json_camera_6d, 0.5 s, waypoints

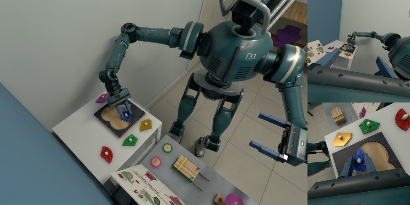R -139 58 832, 34 86 37, -79 48 -39, 32. L 338 87 532, -83 -41 37, 55 -67 49, 110. Base. Camera 1619, 3 -61 -79
{"right": {"position": [-0.139, 0.058, 0.832], "rotation": [0.514, 0.165, -0.842, -0.789, 0.477, -0.388], "gripper": 0.032}, "left": {"position": [0.338, 0.087, 0.532], "rotation": [-0.045, -0.615, -0.787, 0.551, -0.672, 0.494], "gripper": 0.110}, "base": [0.000, 0.000, 0.000]}

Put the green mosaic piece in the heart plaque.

{"right": {"position": [-0.132, 0.057, 0.791], "rotation": [0.418, 0.222, -0.881, -0.870, 0.377, -0.318], "gripper": 0.032}, "left": {"position": [0.338, 0.087, 0.532], "rotation": [-0.045, -0.615, -0.787, 0.551, -0.672, 0.494], "gripper": 0.110}, "base": [0.000, 0.000, 0.000]}
